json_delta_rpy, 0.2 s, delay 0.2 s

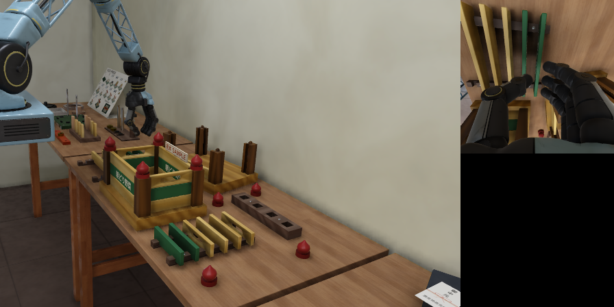R 652 393 163, 9 0 -100, 100 3 9, 17, tips 0 -21 176, 30 19 178, 0 19 178, -30 19 178. Base. Camera -96 -1284 648, 57 77 -30, 82 -57 7

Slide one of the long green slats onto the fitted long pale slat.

{"arm": {"position": {"x": -8.2, "y": 15.8, "z": -26.5}, "rotation": {"roll": -0.1, "pitch": 0.1, "yaw": -0.7}}}
